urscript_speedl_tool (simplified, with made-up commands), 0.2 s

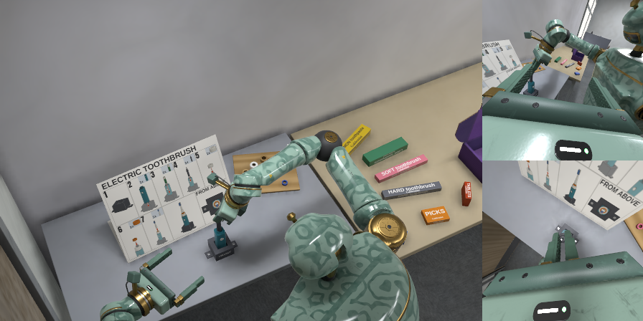R -104 1539 1045, -43 89 13, 28 0 96, 10. L -178 1386 789, 70 7 71, 72 -2 -70, 110. Base. Camera 1729, -2 77 63, 100 2 0

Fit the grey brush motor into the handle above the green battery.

right: speedl(in_tool([-0.037, 0.001, 0.075, 0.00, 0.00, 0.00]), a=5)
right: rq_move(254)
left: speedl(in_tool([0.000, 0.000, 0.000, 0.00, 0.00, 0.00]), a=5)
left: rq_move(0)
set_base([0.000, 0.000, 0.00])
